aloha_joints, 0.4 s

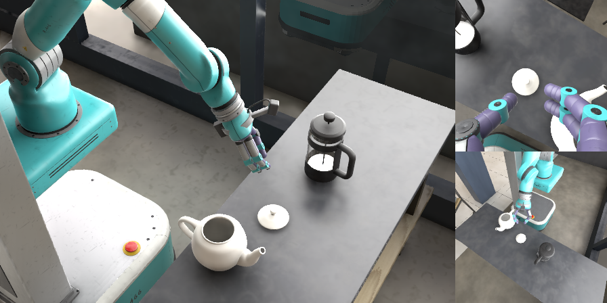R joints 76 32 105 -3 15 67, 179 -487 678, 12 -48 -87, -86 -49 15, 27, tips 0 -21 122, 10 20 123, -10 20 123. Torso joints 297. Camera -515 -892 1519, 57 40 -71, 56 -83 -2
[1.331, 0.557, 1.832, -0.056, 0.269, 1.173, 0.25, 0.000, -0.021, 0.122, 0.010, 0.020, 0.123, -0.010, 0.020, 0.123, 0.297]

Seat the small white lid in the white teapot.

[1.332, 0.549, 1.828, -0.058, 0.283, 1.168, 0.26, 0.000, -0.021, 0.123, 0.010, 0.020, 0.123, -0.010, 0.020, 0.123, 0.255]
